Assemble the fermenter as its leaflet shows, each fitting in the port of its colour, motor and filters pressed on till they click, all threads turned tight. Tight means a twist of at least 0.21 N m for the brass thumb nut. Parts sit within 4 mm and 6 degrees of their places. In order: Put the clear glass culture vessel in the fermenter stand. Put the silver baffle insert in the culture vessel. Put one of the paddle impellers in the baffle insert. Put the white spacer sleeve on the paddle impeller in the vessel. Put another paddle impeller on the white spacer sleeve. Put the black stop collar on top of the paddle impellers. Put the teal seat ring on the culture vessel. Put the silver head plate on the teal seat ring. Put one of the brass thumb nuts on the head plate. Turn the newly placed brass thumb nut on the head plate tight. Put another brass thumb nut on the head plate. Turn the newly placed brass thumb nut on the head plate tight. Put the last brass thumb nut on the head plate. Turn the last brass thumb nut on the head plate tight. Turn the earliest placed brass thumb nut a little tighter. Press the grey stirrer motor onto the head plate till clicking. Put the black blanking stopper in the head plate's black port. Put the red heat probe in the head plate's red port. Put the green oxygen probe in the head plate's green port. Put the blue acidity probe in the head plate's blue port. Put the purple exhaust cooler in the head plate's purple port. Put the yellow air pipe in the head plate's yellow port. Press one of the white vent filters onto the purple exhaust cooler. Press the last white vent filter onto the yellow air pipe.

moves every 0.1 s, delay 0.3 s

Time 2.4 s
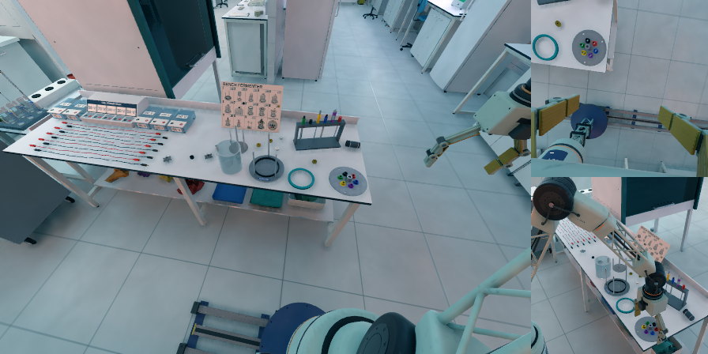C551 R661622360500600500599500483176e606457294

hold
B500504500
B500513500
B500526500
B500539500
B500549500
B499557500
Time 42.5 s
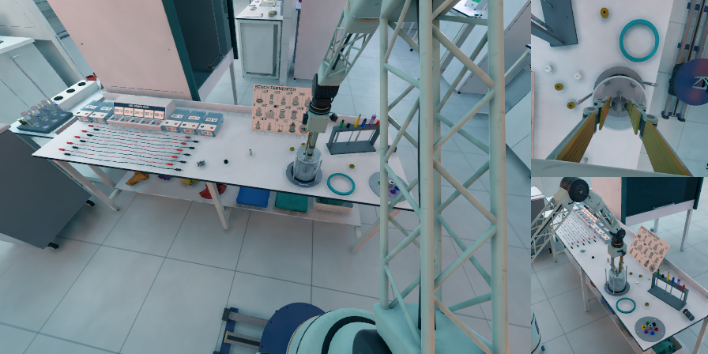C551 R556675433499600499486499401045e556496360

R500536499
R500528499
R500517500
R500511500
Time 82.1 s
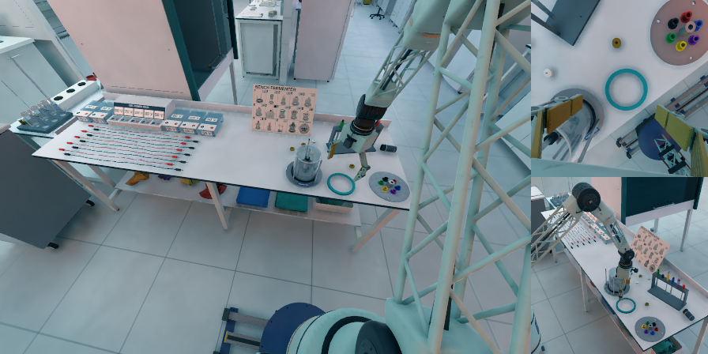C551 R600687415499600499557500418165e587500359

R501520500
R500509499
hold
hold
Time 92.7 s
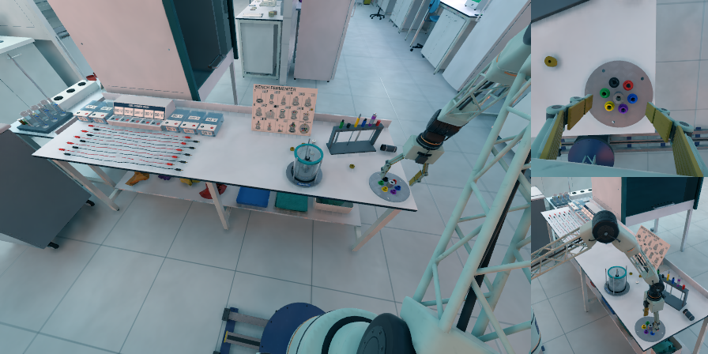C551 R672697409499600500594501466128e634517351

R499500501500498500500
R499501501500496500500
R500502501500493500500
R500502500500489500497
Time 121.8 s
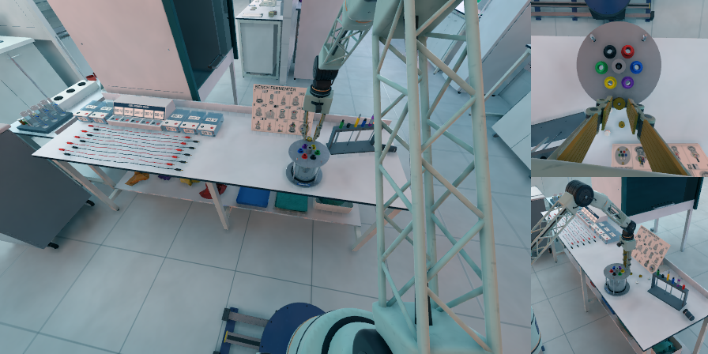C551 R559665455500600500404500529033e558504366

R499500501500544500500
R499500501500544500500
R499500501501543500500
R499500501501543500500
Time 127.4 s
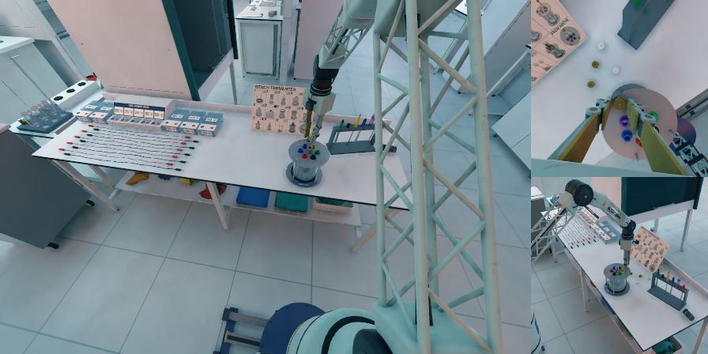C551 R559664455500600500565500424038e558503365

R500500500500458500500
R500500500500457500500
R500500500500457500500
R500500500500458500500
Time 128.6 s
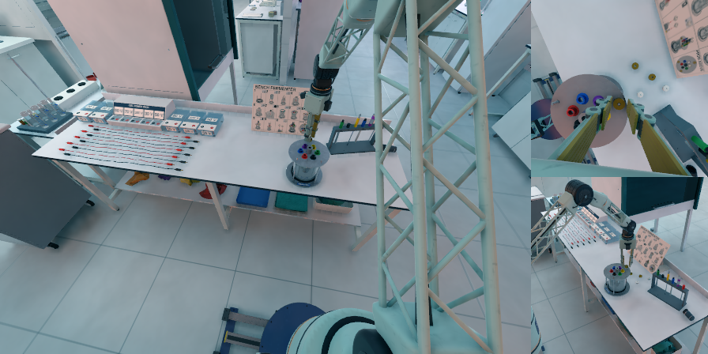C551 R559664455500600500553500585038e558503365

R500501500500458500500
R500501500500458500500
R500501500500458500500
R500502500500458500500
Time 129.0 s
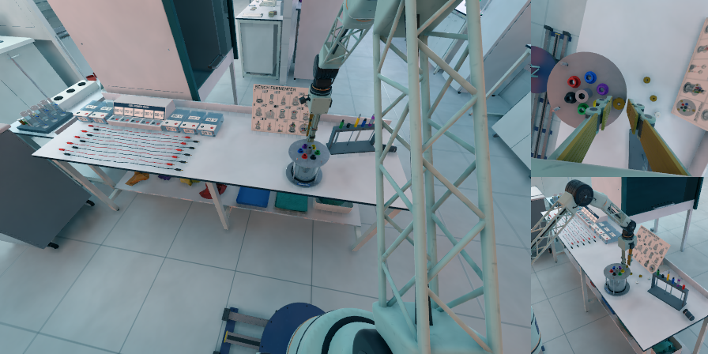C551 R559665455500600500494500600038e558503365

R500502500500457500500
R500502500500457501500
R500502500500458501500
R500501500500468500473
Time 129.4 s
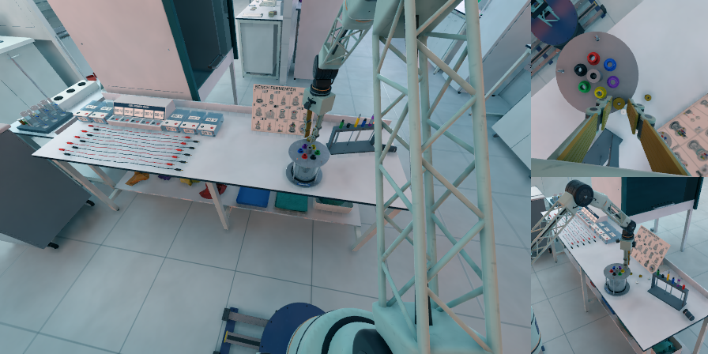C551 R559665455500600500437500578038e558503365

R500501500500499500500
R500500500501528500500
R501500500501542500500
R499500500500544500500
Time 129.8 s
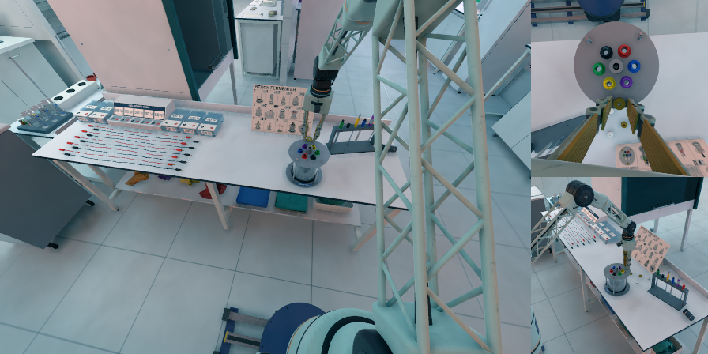C551 R559666455500600499405500531038e558504366

R499500500499544500500
R499500500500543500500
R499500500500543500500
R498500501500543500500
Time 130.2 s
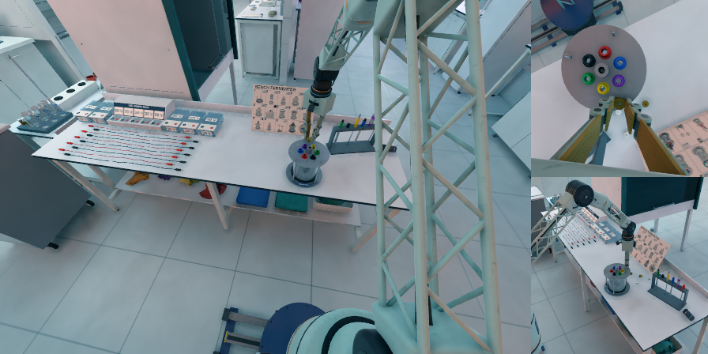C551 R559666455500600500431500572027e558504366

R498500501500542501500
R498500501500541500500
R498500502500541500500
R498500502500542501500
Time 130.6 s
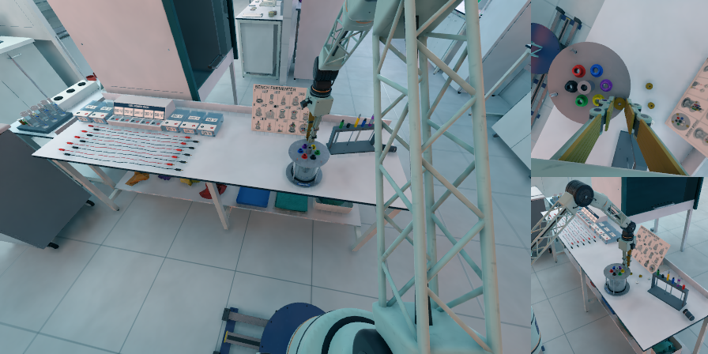C551 R559666454500600500486500599027e558504366

R499500502501542501500
R499500502501541501500
R498500502501541500500
R499500503501541500500
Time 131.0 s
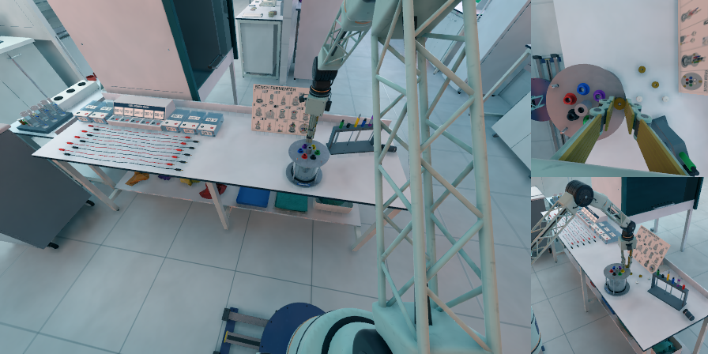C551 R559666454501600499545500589027e558504366

R499500503501542500500
R499500503501542500500
R499500503501541500500
R499500503501541500500
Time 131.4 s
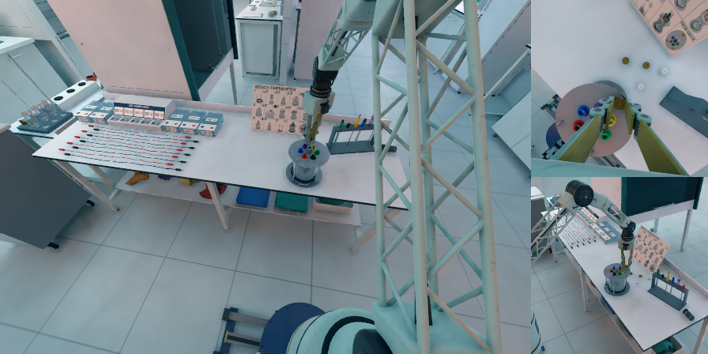C551 R559666454500600500587500549027e558504366

R500500503501542500500
R500500503501543500500
R500500503501543500500
R500500503501543499500
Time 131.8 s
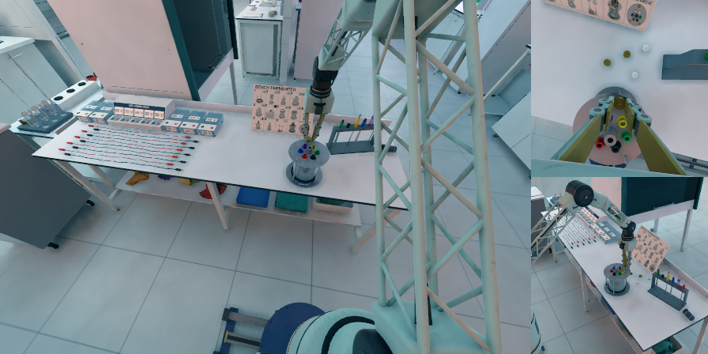C551 R559666454500600499600500490027e558504366

R500500503501543499500
R501500503501543500500
R501500502501543500500
R501500502501543500500
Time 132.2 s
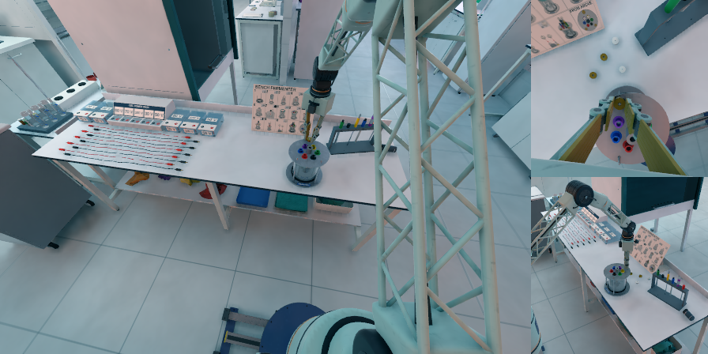C551 R559666454500600499575500434027e558504366

R501500502500543499500
R501500502500543500500
R501500501501543500500
R501500501501543500500
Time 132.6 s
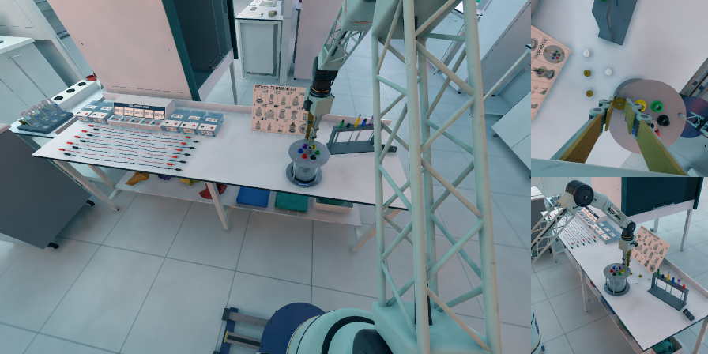C551 R559666454500600500523500403027e558504366

R501500501500543499500
R501500501500543499500
R501500501500543499500
R501500500501543500500
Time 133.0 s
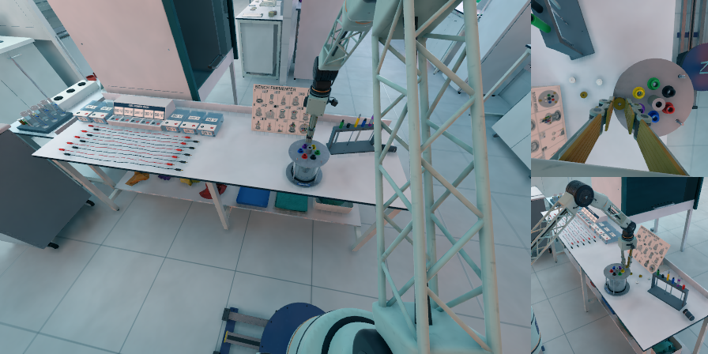C551 R559666454499600500461499408027e558504366

R501500500501543500500
R501500500500537500500
R500500500500522500500
hold
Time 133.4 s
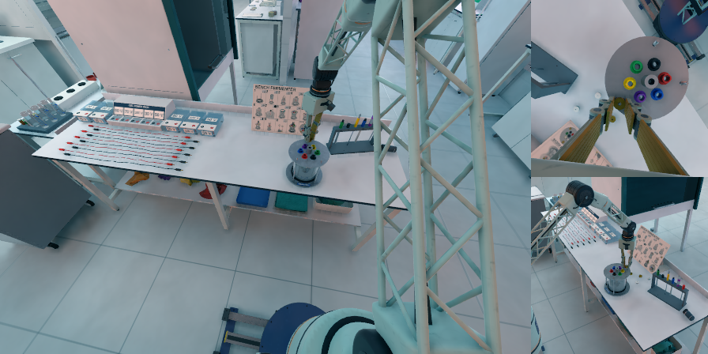C551 R559666455500600499414499448027e558504366

R500500500
hold
R500500500499495500511
R500499500499479500500
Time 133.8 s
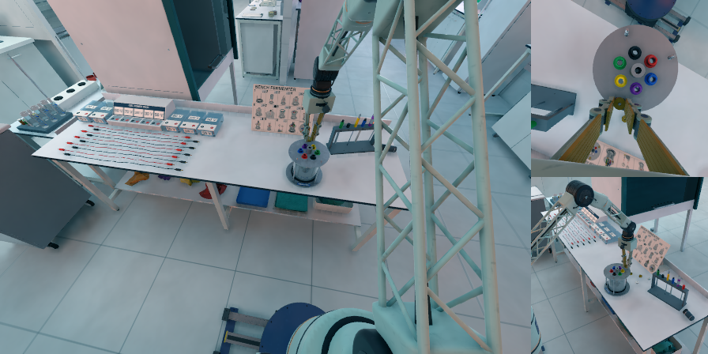C551 R559666455500600500402500481027e558504366

R500498500500464500500
R500498500501457500500
R500498500500457500500
R500499500500457500500
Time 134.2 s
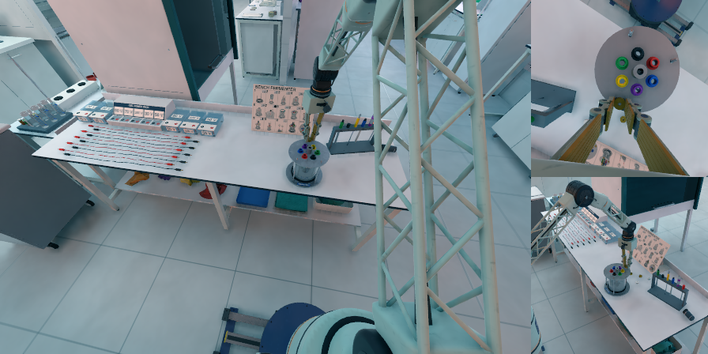C551 R559666455500600499405499469030e558504366

R500498500500457500500
R500498500500458500500
R500499500500458500500
R500500500500457500500
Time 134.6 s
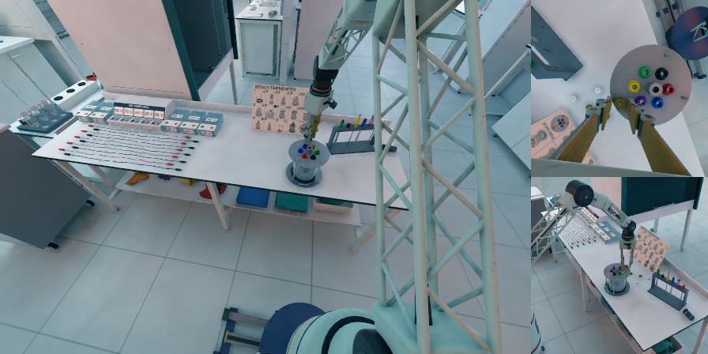C551 R559665455500600500441500419038e558503365

R500500500500457500500
R500500500500457500500
R500500500500458500500
R500500500500458500500
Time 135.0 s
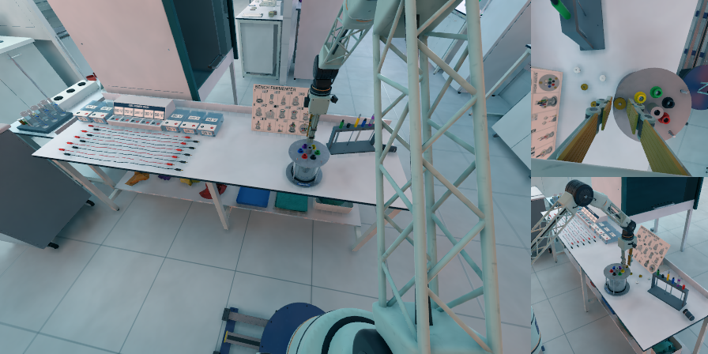C551 R559665455500600500499500400038e558503365

R500500500500457500500
R500500500500457500500
R500500500500458500500
R500500500500459500500
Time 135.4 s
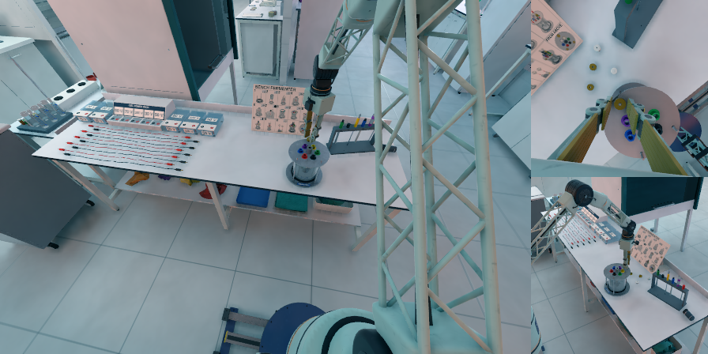C551 R559665455500600500558500418038e558503365

R500500500500459500500
R500500500500459500500
R500500500500459500500
R500500500500460500500
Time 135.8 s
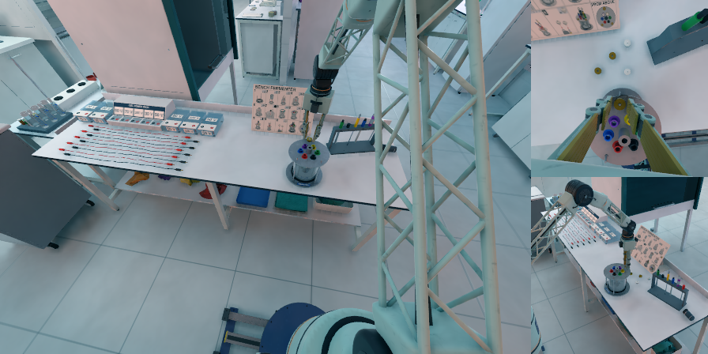C551 R559665455500600500594500467038e558503365

R500500500500460500500
R500500500500459500500
R500500500500459500500
R500500500500459500500
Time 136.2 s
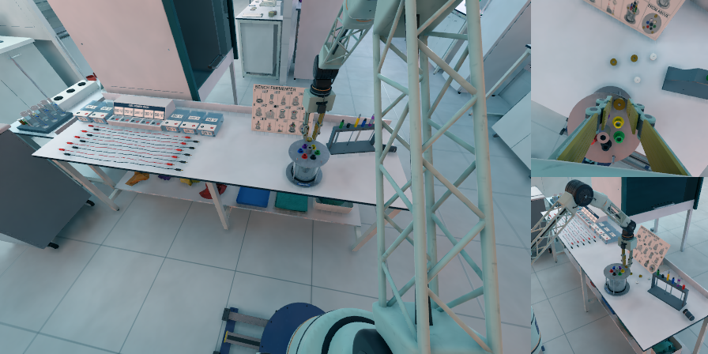C551 R559665455500600500597500526038e558503365

R500500500500459500500
R500501500500459500500
R500500500500459500500
R500500500500459500500
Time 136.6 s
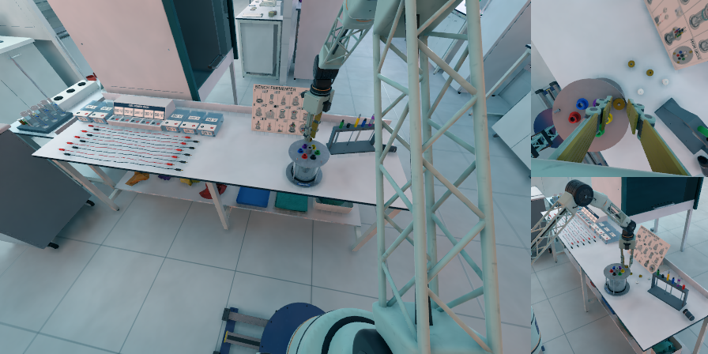C551 R559665455500600500565500576038e558503365

R500500500500459500500
R500501500500459500500
R500501500500459500500
R500501500500459500500
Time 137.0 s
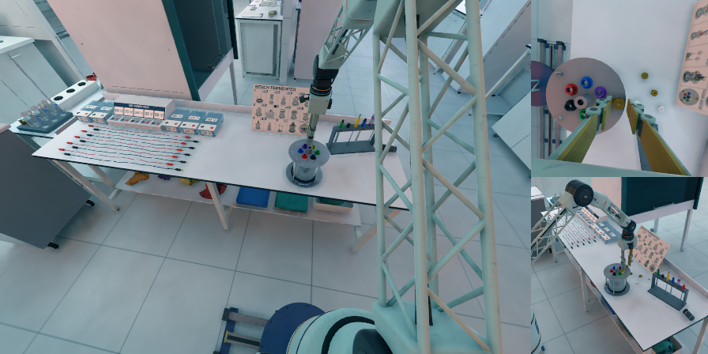C551 R559665455500600500510500599038e558503365

R500502500500459500500
R500502500500458500500
R500502500500458500500
R500501500500457501500
